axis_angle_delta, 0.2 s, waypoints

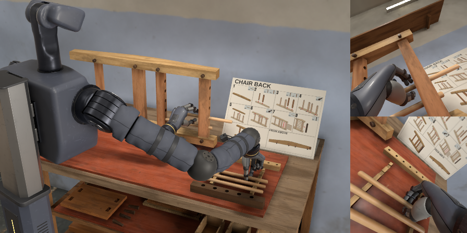R 591 -422 33, -17 -4 -98, 95 27 -17, 15, tips 15 31 124, 24 62 126, 6 61 126, -10 40 66, -21 39 60. L 678 -93 165, 94 -6 -33, -33 -9 -94, 21, tips 15 -29 125, 23 -65 125, 7 -65 125, -10 -40 66, -22 -39 59. Base. Camera -703 -1148 1000, 69 58 -43, 64 -77 -1

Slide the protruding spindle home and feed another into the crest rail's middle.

right position: 0.0 0.0 0.0; rotation: -0.36 -0.93 -0.10 0.1; gripper: 0.8; thumb: 0.0 0.4 0.0; index: 0.0 -0.6 0.0; middle: 0.0 -0.5 0.0; ring: 0.0 0.0 0.0; little: 0.0 0.0 0.0
left position: 0.3 0.0 -0.1; gripper: 2.1; thumb: 0.0 0.0 0.0; index: 0.0 0.0 0.0; middle: 0.0 0.1 0.0; ring: 0.0 0.0 0.0; little: 0.0 0.0 0.0
base: 0.0 0.0 0.0
